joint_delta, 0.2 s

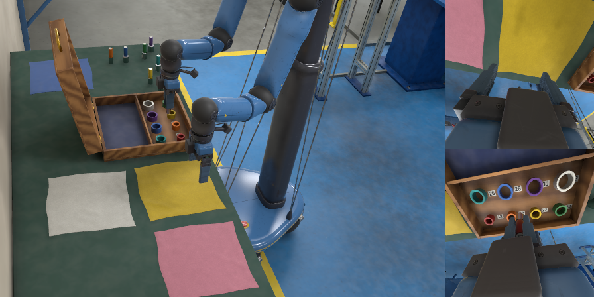R joints -35 19 91 0 -110 36, 457 52 112, 0 0 -100, 0 -100 0, 17. L joints 30 17 98 0 -115 -30, 467 435 132, 0 0 -100, 0 -100 0, 94. Torso joints 780. Base. Camera 893 1482 1162, -33 -69 -64, -93 34 11

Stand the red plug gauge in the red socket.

R458523466502512543496 B500500500
